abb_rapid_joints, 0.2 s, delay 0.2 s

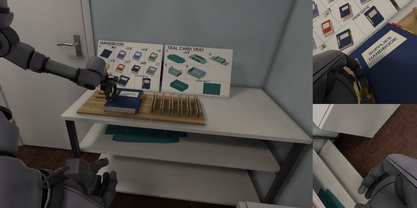R joints -39 19 122 49 -51 95, 273 -207 183, 37 90 -23, 26 -34 -91, 16, tips 15 31 124, 22 62 125, 5 62 125, -12 63 122, -31 63 109. L joints -20 2 87 -39 -59 88, 286 378 54, -1 0 -100, -36 -93 0, 5, tips 14 -31 108, 22 -58 109, 5 -45 63, -12 -42 56, -28 -40 51. Torso joints 674. Base. Camera 297 -485 491, 23 85 -48, 97 -23 5
T_ROB_R: MoveAbsJ [-39.1,19.3,122.2,48.8,-50.6,95.5], vmax, fine, tool0;
T_ROB_R: g_MoveTo 16.0;
T_ROB_R: Set_thumb [15.1,31.2,124.3];
T_ROB_R: Set_index [21.8,62.2,125.3];
T_ROB_R: Set_middle [5.0,62.1,125.2];
T_ROB_R: Set_ring [-12.2,62.6,121.7];
T_ROB_R: Set_little [-31.5,63.3,108.8];
T_ROB_L: MoveAbsJ [-20.4,2.2,86.7,-38.8,-58.9,88.2], vmax, fine, tool0;
T_ROB_L: g_MoveTo 5.1;
T_ROB_L: Set_thumb [14.4,-31.3,108.0];
T_ROB_L: Set_index [21.9,-58.0,108.8];
T_ROB_L: Set_middle [5.0,-44.6,62.9];
T_ROB_L: Set_ring [-11.7,-42.2,55.9];
T_ROB_L: Set_little [-27.7,-39.8,51.3];
Set_torso [673.7];
Set_base [0.0,0.0,0.0];

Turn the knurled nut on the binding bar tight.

T_ROB_R: MoveAbsJ [-39.2,19.2,122.2,48.7,-50.6,95.5], vmax, fine, tool0;
T_ROB_R: Set_thumb [15.5,31.1,124.4];
T_ROB_R: Set_index [22.2,62.9,125.3];
T_ROB_R: Set_middle [5.0,62.3,125.8];
T_ROB_R: Set_ring [-12.4,62.8,121.8];
T_ROB_R: Set_little [-31.2,63.4,108.8];
T_ROB_L: MoveAbsJ [-28.1,11.8,92.5,-14.3,-32.4,41.3], vmax, fine, tool0;
T_ROB_L: g_MoveTo 0.0;
T_ROB_L: Set_thumb [16.9,-43.0,103.2];
T_ROB_L: Set_index [20.9,-48.7,103.5];
T_ROB_L: Set_middle [5.0,-44.7,62.9];
T_ROB_L: Set_ring [-11.6,-42.2,55.7];
T_ROB_L: Set_little [-27.4,-39.6,51.3];
Set_base [0.0,0.1,0.0];
